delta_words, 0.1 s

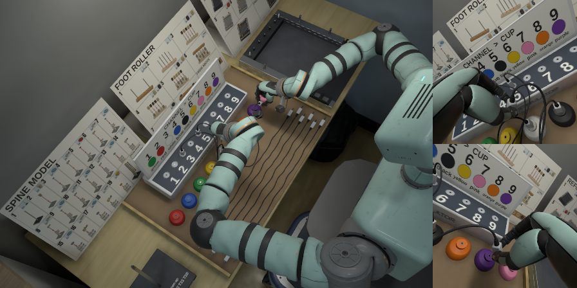R 88 1147 716, -19 98 -7, -68 -8 73, 1, tips 12 29 104, 13 49 105, 6 38 53. L -39 1128 586, 7 98 17, 91 1 -42, 1, tips 12 -29 104, 14 -48 105, 5 -38 53. Base. Camera 1273, -5 90 44, 100 5 0

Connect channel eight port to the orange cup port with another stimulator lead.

R left 23 up 7 near 12 tipnear 6 cw 2 tipleft 6 close 1t502515495i503485494m500500499 L left 2 up 4 away 54 tipaway 9 ccw 1 tipright 4 close 1t502485495i502514494m500500500 B500500500
